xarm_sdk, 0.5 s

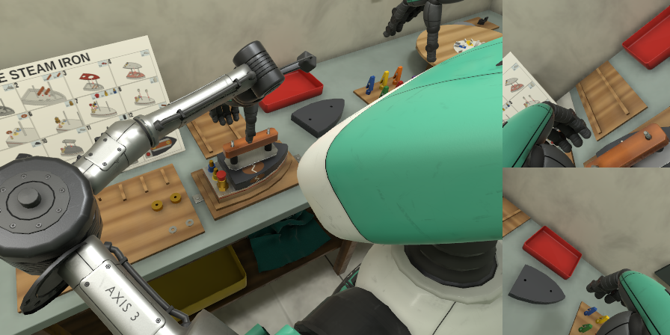R 381 -416 303, 0 0 -100, 98 -20 0, 96, tips 15 -12 123, 21 106 124, 4 106 125, -13 107 122, -28 104 102. L 507 -69 188, 0 0 -100, -98 19 0, 55, tips 15 -11 125, 21 -83 126, 4 -80 125, -12 -80 122, -28 -81 110. Base. Camera 73 240 655, 53 -40 -75, -63 -78 -2
right.set_servo_cartesian([381.4, -415.7, 303.1, 179.9, 0.1, 78.2])
right.set_gripper_position(850)
right.move_thumb(14.9, -12.0, 123.1)
right.move_index(21.1, 105.7, 124.2)
right.move_middle(3.9, 106.3, 125.3)
right.move_ring(-12.5, 106.7, 121.6)
right.move_little(-28.1, 104.4, 102.2)
left.set_servo_cartesian([506.9, -69.1, 187.8, 179.9, 0.2, -100.8])
left.set_gripper_position(489)
left.move_thumb(15.0, -11.1, 125.0)
left.move_index(20.6, -83.0, 125.7)
left.move_middle(4.3, -79.7, 125.4)
left.move_ring(-12.5, -79.6, 121.5)
left.move_little(-27.5, -81.2, 109.6)
base.move(0.0, 0.0, 0.0)

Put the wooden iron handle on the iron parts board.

right.set_servo_cartesian([381.4, -415.8, 303.0, 180.0, 0.1, 78.2])
left.set_servo_cartesian([508.2, -99.3, 159.6, 180.1, 0.0, -100.8])
left.set_gripper_position(402)
left.move_thumb(15.0, -14.9, 124.5)
left.move_index(20.6, -75.9, 125.7)
left.move_middle(4.2, -76.7, 125.4)
left.move_ring(-12.5, -76.7, 121.5)
left.move_little(-27.3, -90.5, 109.0)
